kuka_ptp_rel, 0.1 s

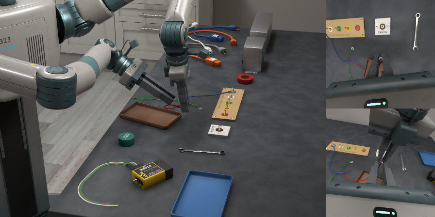R joints 86 -16 -96 112 -152 91 95, 470 317 104, 69 47 -55, 57 -82 0, 17. L joints -46 137 36 120 102 -67 -80, 514 343 82, 0 19 -98, 65 -75 -14, 12. Torso joints 586. Camera 1641 -739 855, -67 59 -45, 67 75 -2

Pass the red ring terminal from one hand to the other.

R: PTP_REL {A1 -0.06, A2 -0.04, A3 -0.03, A4 -0.37, A5 -0.05, A6 -0.28, A7 -0.15}
L: PTP_REL {A1 -0.09, A2 0.02, A3 0.04, A4 -0.16, A5 0.14, A6 -0.11, A7 0.03}
L: GRIP(0.0)
